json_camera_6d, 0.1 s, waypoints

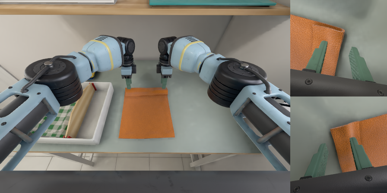R 104 -72 629, 0 75 67, 2 67 -74, 40. L -90 -70 628, 0 74 67, -1 -67 74, 40. Base. Head 0 52. Camera 1277, 0 -61 -79
{"right": {"position": [0.104, -0.072, 0.629], "rotation": [1.000, -0.017, 0.015, 0.022, 0.667, -0.745], "gripper": 0.040}, "left": {"position": [-0.090, -0.070, 0.628], "rotation": [-1.000, 0.007, -0.003, -0.007, -0.670, 0.742], "gripper": 0.040}, "base": [0.000, 0.000, 0.000], "head": [0.000, 0.909]}

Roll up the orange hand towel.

{"right": {"position": [0.104, -0.057, 0.644], "rotation": [1.000, -0.019, 0.011, 0.021, 0.668, -0.744], "gripper": 0.040}, "left": {"position": [-0.088, -0.053, 0.641], "rotation": [-1.000, 0.005, -0.004, -0.007, -0.669, 0.743], "gripper": 0.040}, "base": [-0.001, 0.000, 0.000], "head": [0.001, 0.909]}
